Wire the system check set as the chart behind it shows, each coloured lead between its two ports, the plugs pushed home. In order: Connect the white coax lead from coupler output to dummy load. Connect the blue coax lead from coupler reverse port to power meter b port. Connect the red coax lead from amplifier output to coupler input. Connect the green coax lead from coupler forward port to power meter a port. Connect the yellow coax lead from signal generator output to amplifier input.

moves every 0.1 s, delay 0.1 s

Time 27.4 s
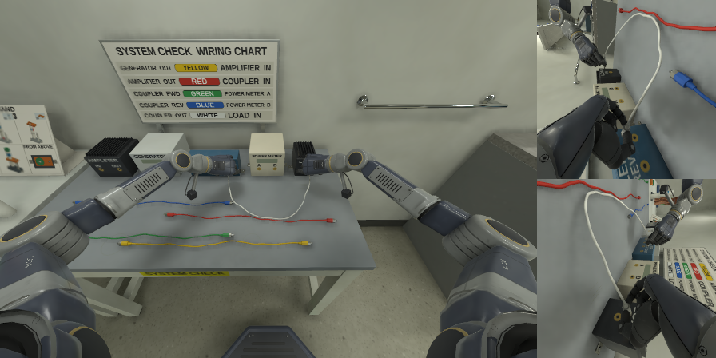C544 R542625389499571570400500499003t517533607i518558608m506546562r490543556l478542550e607585289 L461626389500571570400500500003t517466607i518442609m506455563r490457555l478459551e395582289 E500544

R499516506 L501515505499501500500
R499510506500500500500 L500509506
R499504504 L500504504
R500500502 L500501501
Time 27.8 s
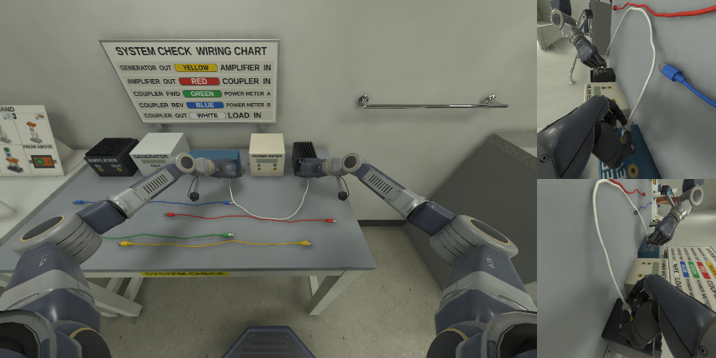C544 R542632392499572570400500498003t517533607i518558608m506546562r490543556l478542550e603588290 L462632391501572569400500502003t517466607i518442609m506455563r490457555l478459551e398586291 E500544

hold
hold
R500499500499499500500 L500499501499500500500
R500500502498499500500 L500499503
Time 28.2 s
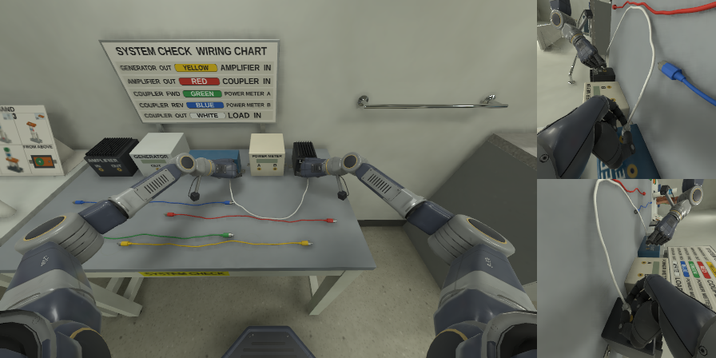C544 R542632393499572570400500498003t517533607i518558608m506546562r490543556l478542550e603588291 L462632392501572569400500502003t517466607i518442609m506455563r490457555l478459551e399586292 E500544

R500500504 L500499505
R500499504 L500499504500501500500
R500498503 L500499503
R500498503500499500500t500510495i502490494l500500501 L499499503t501489495i503512493
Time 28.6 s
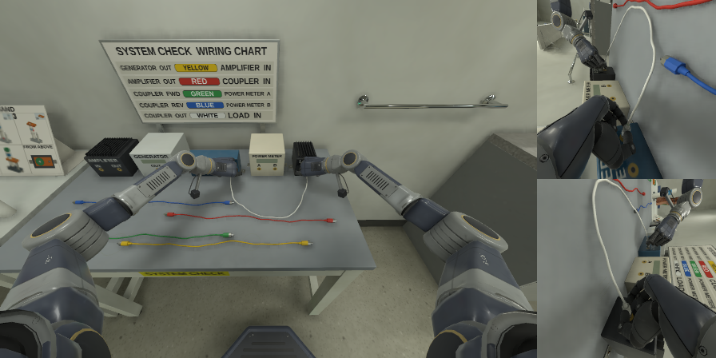C544 R542632394498573568400500497004t518533607i518558608m506546562r490543556l478542550e601588293 L462632394502573568400500503003t518467607i518442608m506455563r490457555l478459551e401586293 E500544

R501499504t500512494i502488493m500499501 L499499503500501500500t501487493i503513492
R501500504500499500500t500514493i503486492 L500500503t501485492i501515490
R501499504t500516491i503485490 L501500503500501500500t501483491i499516489
R501499504501499500500t501518490i504483489 L499499504501501500500t502481490i503518488
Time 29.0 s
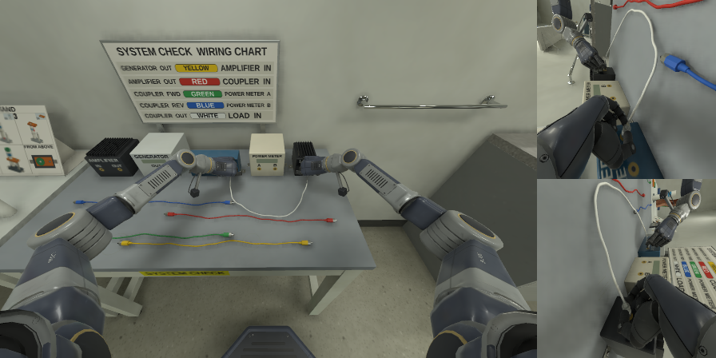C544 R542632396497573568400500496003t518533607i518558608m506545563r490543556l478542551e600588294 L462632395503573568400500504003t518467606i520442608m506455563r490457555l478459551e402586294 E500544

Rt501520489i504482488l501500500 Lt502480489i503519487
R500500503
hold
hold
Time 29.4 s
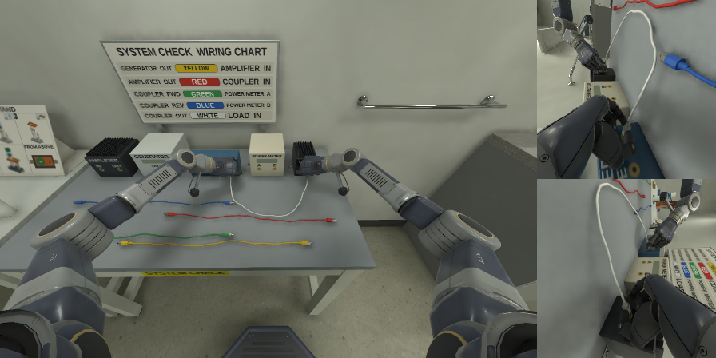C544 R542632396496573568400500495003t519533606i518558607m506545563r490543556l478542551e599588295 L462632395504573569400500505003t519467607i518442608m506455563r490457555l478459551e402587295 E500544

R501499504500501500500 L498499504500501501500
R500499505 L498499505
R501500506 L498499506500501500500
R501500506 L498500506
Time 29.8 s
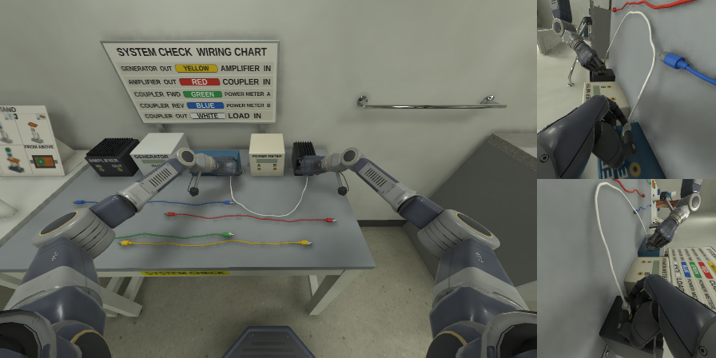C544 R542632397497573568400500495003t519533607i518558607m506545563r490543556l478542551e599588295 L462632396504573568400500507003t519467607i518442608m506455563r490457555l478459551e403587296 E500544

R501500507 L498500507
R501500508 L498500508
R501500509 L498500509501499500500
R501500508 L498500509
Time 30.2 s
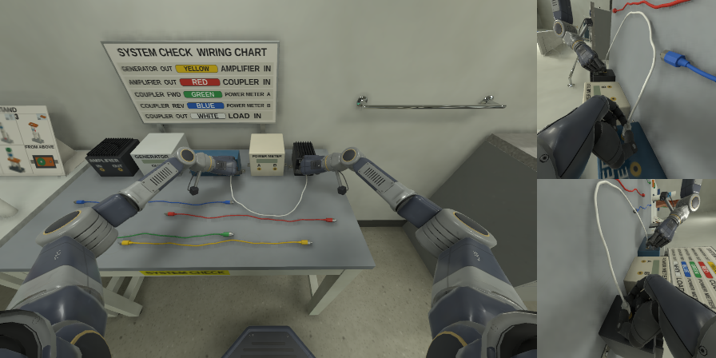C544 R542632398497573568400500495003t520533607i518558607m506545563r490543556l478542551e598588297 L462631397505573568400500507003t520467606i518443608m506455563r490457555l478459551e404587297 E500544

R501500508 L498501508
L498500507
R501500506 Lt499480489i504518488
hold
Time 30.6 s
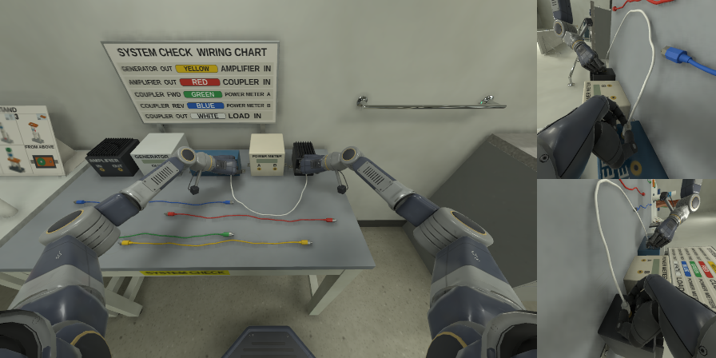C544 R542632399496573568400500495003t520533607i518557607m506545563r490543556l478542551e597588297 L462632398505573568400500507003t520467606i518443608m506455563r490457555l478459551e405587298 E500544

Rt498519489
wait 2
R500500504 L498500504
R500500501 L498500502
R501500499 L498500499
R501500497 L498500497
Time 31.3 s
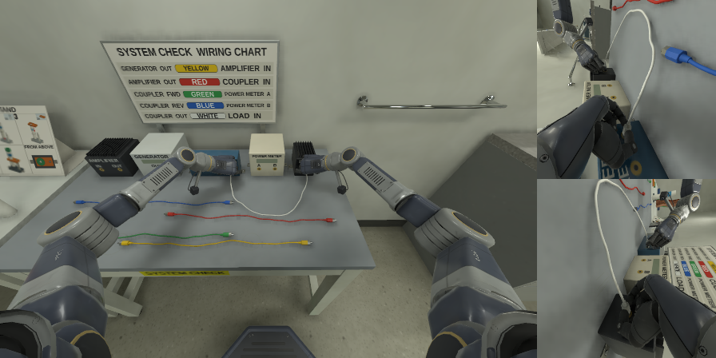C544 R542632398497573568400500495003t520533607i518557607m506545563r490543556l478542551e597588296 L462632397505573569400500507003t520467607i518443608m506455563r490457555l478459551e404587296 E500544

R500499497
R500499497
Rt498516491i503485490m500501499
Rt498511494i503489493r500501499l500501499
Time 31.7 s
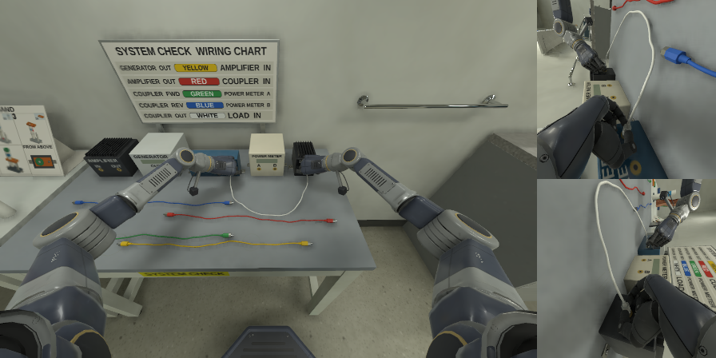C544 R542632397497573568400500496003t518533607i518558608m506545563r490543556l478542551e598588294 L461632396505573569400500507003t519466607i518442608m506455563r490457555l478459551e403587295 E500544

Rt498509495i502490494
Rt499511494i500489493 L499500498t499481488i504519486
Rt501513493i499489493l501499501
Rt501508496i501492496 Lt499488493i502513492
